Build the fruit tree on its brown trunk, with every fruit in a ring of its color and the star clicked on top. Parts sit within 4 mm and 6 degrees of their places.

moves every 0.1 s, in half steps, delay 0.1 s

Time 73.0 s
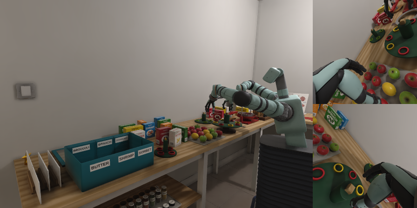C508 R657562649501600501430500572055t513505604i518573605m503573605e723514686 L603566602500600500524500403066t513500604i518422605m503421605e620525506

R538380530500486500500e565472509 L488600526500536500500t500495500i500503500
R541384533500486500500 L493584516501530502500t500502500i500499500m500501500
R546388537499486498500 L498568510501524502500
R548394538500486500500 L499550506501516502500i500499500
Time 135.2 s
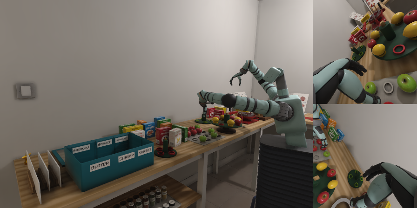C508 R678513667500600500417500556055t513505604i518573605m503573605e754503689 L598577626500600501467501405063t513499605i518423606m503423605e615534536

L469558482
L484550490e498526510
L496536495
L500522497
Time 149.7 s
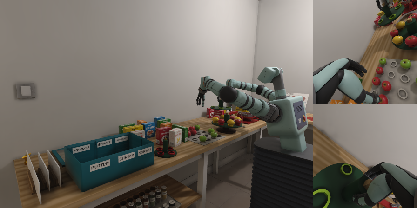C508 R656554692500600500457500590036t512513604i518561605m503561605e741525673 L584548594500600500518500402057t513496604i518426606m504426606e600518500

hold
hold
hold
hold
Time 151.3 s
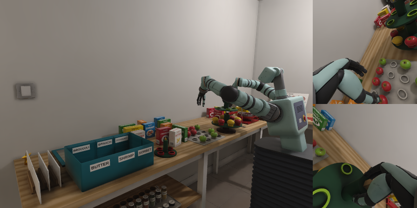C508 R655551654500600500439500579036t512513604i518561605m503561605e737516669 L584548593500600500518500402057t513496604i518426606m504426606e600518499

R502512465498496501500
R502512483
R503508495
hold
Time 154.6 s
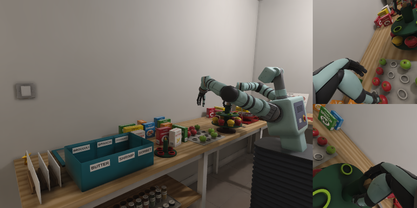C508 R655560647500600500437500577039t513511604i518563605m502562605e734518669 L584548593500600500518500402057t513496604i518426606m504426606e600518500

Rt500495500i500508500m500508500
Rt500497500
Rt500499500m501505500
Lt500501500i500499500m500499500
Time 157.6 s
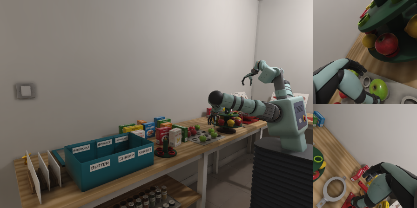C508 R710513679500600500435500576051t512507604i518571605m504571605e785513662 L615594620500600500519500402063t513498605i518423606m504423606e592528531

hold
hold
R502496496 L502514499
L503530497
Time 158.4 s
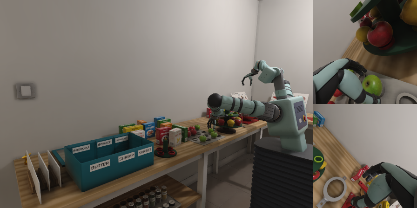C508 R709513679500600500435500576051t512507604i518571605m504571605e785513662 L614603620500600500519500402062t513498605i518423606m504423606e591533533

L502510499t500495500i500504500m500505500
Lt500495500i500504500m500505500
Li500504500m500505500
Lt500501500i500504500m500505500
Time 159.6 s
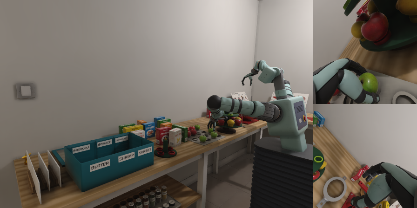C508 R709513679500600500435500576051t512507604i518571605m504571605e785513662 L614607620500600500519500402048t513494605i518434606m504433605e591536533

Lt500488499
Li499509499m500505499
hold
L500494497
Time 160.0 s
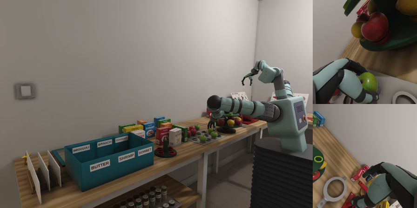C508 R709513679500600500435500576051t512507604i518571605m504571605e785513662 L614607620500600500519500402045t513491605i518434605m504433605e591536533

L500480497
L502460499
L504432499
L506408501
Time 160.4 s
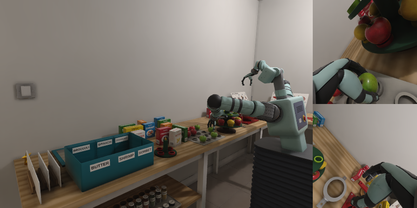C508 R709513679500600500435500576051t512507604i518571605m504571605e785513662 L614603620500600500519500402045t513492605i518435605m504434605e591533532

L510390502
L515380506e519436495
L522378508
L530382511
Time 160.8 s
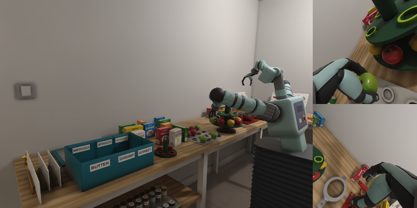C508 R709513679500600500435500576051t512507604i518571605m504571605e785512662 L616580621500600500519500402045t513492604i518435605m504434605e594521530

L541388518t501488499
L550392523
L566400529
L577412532
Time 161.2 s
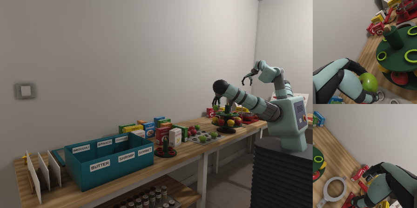C508 R709513679500600500435500576051t512507604i518571605m504571605e785512662 L625556625500600500519500402045t513492604i518435605m504434605e599509533

L589428538
L597444541
L603462545e562458571
L603480545
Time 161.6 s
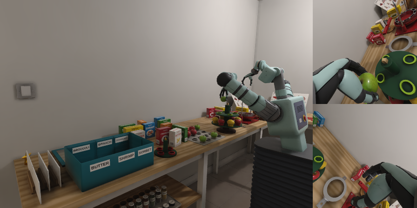C508 R709513679500600500435500576051t512507604i518571605m504571605e785512662 L644540633500600500519500402045t513492604i518435605m504434605e609498547

L594498541
L581516534502500499500
L564544527
L551568520
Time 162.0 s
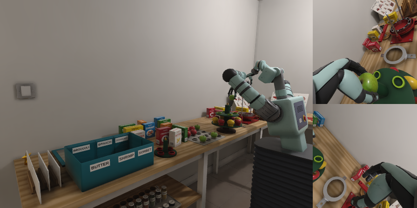C508 R710513679500600500435500576051t512507604i518571605m504571605e785512662 L665539643500600499519499402045t513492604i518435605m504434605e623493561

L533580511
L519582505
L511570501
L504556499
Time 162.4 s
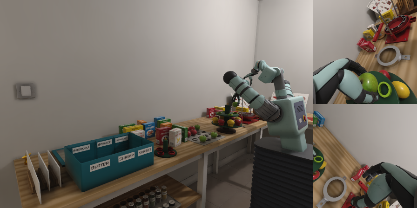C508 R709513679500600500435500576051t512507604i518571605m504571605e785512662 L673557647500600500519500402045t513492604i518435605m504434605e627497570

L502538496
L499522496
L499508496
hold
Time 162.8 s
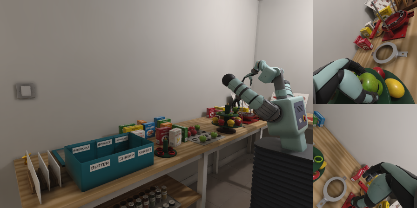C508 R709513679500600500435500576051t512507604i518571605m504571605e785512662 L674566647500600500519500402045t513492604i518435605m504434605e626501574

L500498497
hold
hold
L499496498
Lt501491499i500506499m500503499
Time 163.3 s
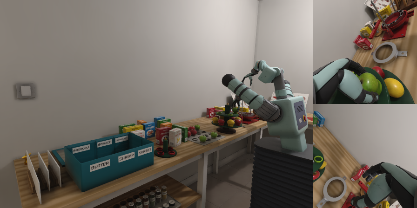C508 R709513679500600500435500576051t512507604i518571605m504571605e785512662 L674567647500600500519500402045t513492604i518435605m504434605e626501574

L500500497t500497500i500502500m500501500
L500506497t500501500i500499500m500499500
Lt500501500m500498500
Lt500502500i500498500m500498500
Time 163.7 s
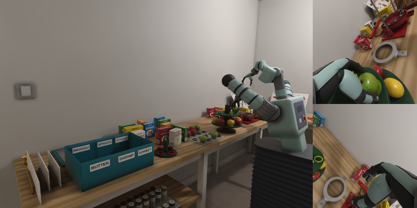C508 R709513679500600500435500576051t512507604i518571605m504571605e785512662 L674568647500600500519500402047t513494604i518434606m504433605e626502574

Lt500502500i500498500m500497500
Lt500504500i500493500m500495500
Lt500503500i500493500m500495500
Lt499500500
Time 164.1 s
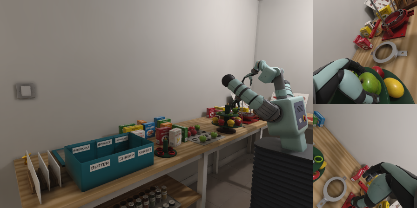C508 R709513679500600500435500576051t512507604i518571605m504571605e785512662 L674568647500600500519500402054t513496604i518430606m504429605e626502574

L500486497t500502500i500495500m500495500
L500470497
L489452496
L471436496
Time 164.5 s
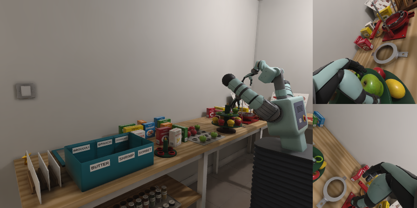C508 R709513679500600500435500576051t512507604i518571605m504571605e785512662 L673564647500600500519500402062t513498604i518424606m503424605e626501573

L443434498
L415444498
L391460497
L380476496
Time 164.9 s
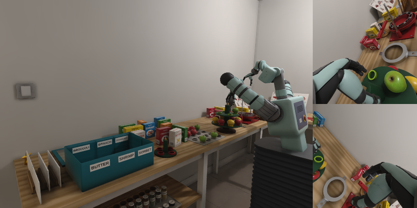C508 R710513679500600500435500576051t512507604i518571605m504571605e785512662 L659552647500600500519500402063t513499604i518423606m503423605e620499565

L377494496
L377508496e455536468
L380520496e459538469
L380532496
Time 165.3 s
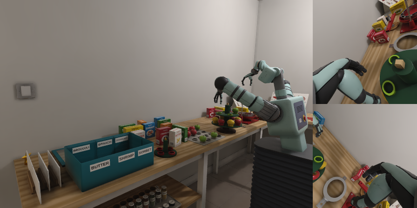C508 R709513679500600500435500576051t512507604i518571605m504571605e785513662 L631552647500600500519500402063t513499604i518423606m503423605e608506556

L385546497
L391560497
L401572497
L414584497
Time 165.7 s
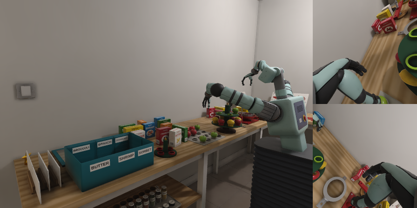C508 R709513679500600500435500576051t512507604i518571605m504571605e785512662 L606564647501600500519500402063t513499604i518423606m503423605e600517551

L432588497
L453588497
L472580497e492544506
L485566497e496532508
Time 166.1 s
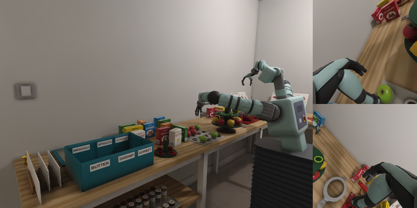C508 R709513679500600500435500576051t512507604i518571605m504571605e785512662 L593584647500600500519500402063t513499604i518423606m503423605e596530550

L495550497
L499532498
L500518497
hold
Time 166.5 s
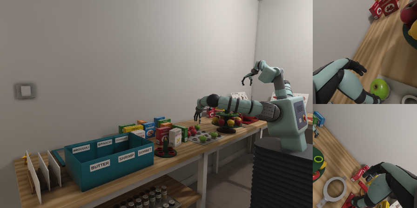C508 R709513679500600500435500576051t512507604i518571605m504571605e785512662 L591594647500600500519500402063t513499604i518423606m503423605e595535551

hold
hold
L502512499
L503530500
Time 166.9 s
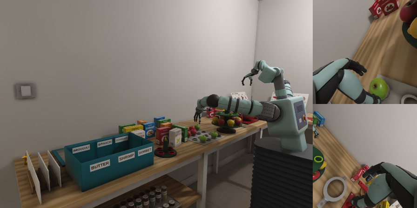C508 R709513679500600500435500576051t512507604i518571605m504571605e785512662 L591595647500600500519500402063t513499604i518423606m503423605e595536551

L502542499
L500546497t500497500i500501500m500503500
L503536497t500494500i500504500m500505500
L503522497m500505500
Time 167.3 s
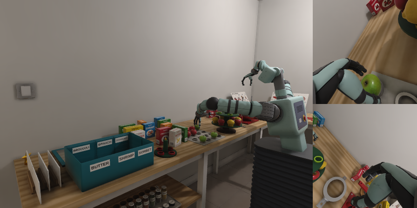C508 R709513679500600500435500576051t512507604i518571605m504571605e785512662 L591605647500600500519500402061t513498604i518424606m503424605e595540552

L500510497t500495500i500504500m500505500
L500500497t500495500i500504500m500505500
Lt500499500i500504500m500505500
Lt499501500i500504500m500505500
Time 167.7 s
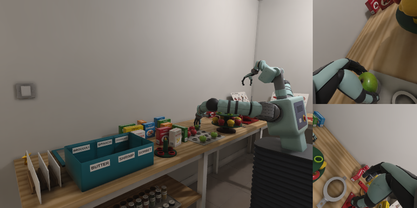C508 R709513679500600500435500576051t512507604i518571605m504571605e785512662 L591607647500600500519500402050t513492604i518429606m504431605e595542553

Li500504500m500500501
Li500504500m500499500
Li500505500
Li500502500
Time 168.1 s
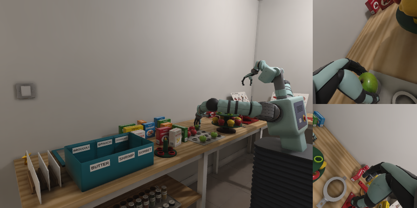C508 R709513679500600500435500576051t512507604i518571605m504571605e785512662 L591607647500600500519500402049t513494604i518433606m504431606e595542553

Lt500495500i500502500m500502500
Lt501490500i500505499m500504500
Lt501486499i500507498m500505499
Lt501488499
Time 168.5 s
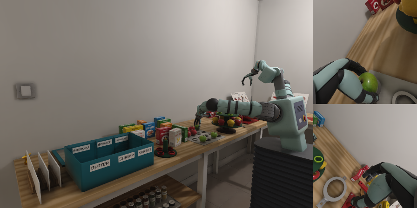C508 R709513679500600500435500576051t512507604i518571605m504571605e785512662 L591607647500600500519500402046t513492605i518434606m503433605e595542553

Lt500488499i499509499m500505499
hold
hold
L502478499
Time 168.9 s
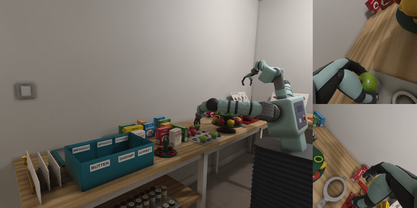C508 R709513679500600500435500576051t512507604i518571605m504571605e785512662 L591607647500600500519500402045t513491604i518435605m503433605e595542553

L502456499
L504428499500498500500e504460499
L509404498500496500500
L518386500500494500500
